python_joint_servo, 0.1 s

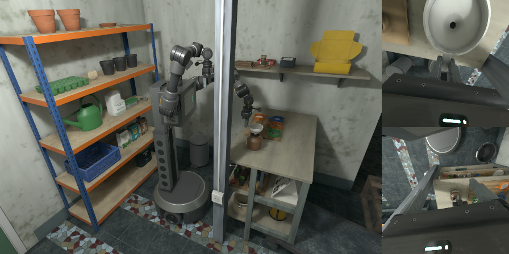R joints 162 7 -95 103 -68 69 -162, 285 -21 504, 0 0 -100, 0 100 0, 110. L joints 118 -6 -129 77 -54 36 -15, 579 23 181, 0 -1 -100, -16 -99 1, 17. Torso joints 717. Base. Camera 691 -1516 969, -30 83 -47, 95 32 -4
right.servo_j([2.820, 0.123, -1.667, 1.802, -1.181, 1.210, -2.829])
right.gripper.move(0.110)
left.servo_j([2.062, -0.100, -2.253, 1.337, -0.940, 0.636, -0.255])
left.gripper.move(0.017)
torso.move(0.717)
base.move(0.000, 0.000, 0.000)

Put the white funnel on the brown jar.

right.servo_j([2.820, 0.124, -1.666, 1.803, -1.181, 1.210, -2.829])
left.servo_j([2.030, -0.102, -2.258, 1.337, -0.929, 0.603, -0.249])
left.gripper.move(0.000)
